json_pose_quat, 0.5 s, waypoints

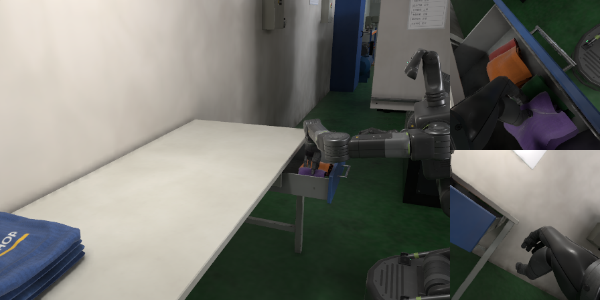R 367 -470 739, 71 2 -71, 71 0 71, 34, tips 15 22 124, 21 72 126, 4 72 125, -12 71 122, -27 74 109. L 540 -40 716, 0 42 -91, 0 91 42, 6, tips 14 -28 125, 21 -48 125, 4 -50 126, -12 -46 121, -28 -49 110. Base. Camera 243 1595 1405, 39 -86 -33, -91 -41 -3
{"right": {"position": [0.367, -0.470, 0.739], "rotation": [0.265, 0.652, 0.655, 0.277], "gripper": 0.034, "thumb": [0.015, 0.022, 0.124], "index": [0.021, 0.072, 0.126], "middle": [0.004, 0.072, 0.125], "ring": [-0.012, 0.071, 0.122], "little": [-0.027, 0.074, 0.109]}, "left": {"position": [0.540, -0.040, 0.716], "rotation": [0.001, -0.001, -0.976, -0.217], "gripper": 0.006, "thumb": [0.014, -0.028, 0.125], "index": [0.021, -0.048, 0.125], "middle": [0.004, -0.050, 0.126], "ring": [-0.012, -0.046, 0.121], "little": [-0.028, -0.049, 0.110]}, "base": [0.000, 0.000, 0.000]}

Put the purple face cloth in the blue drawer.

{"right": {"position": [0.367, -0.469, 0.739], "gripper": 0.035, "thumb": [0.015, 0.023, 0.124], "ring": [-0.012, 0.071, 0.121]}, "left": {"position": [0.540, -0.043, 0.714], "rotation": [0.000, -0.001, -0.978, -0.209], "gripper": 0.001, "thumb": [0.021, -0.076, 0.101], "index": [0.018, -0.025, 0.112], "middle": [0.005, -0.035, 0.118], "ring": [-0.011, -0.042, 0.119]}}
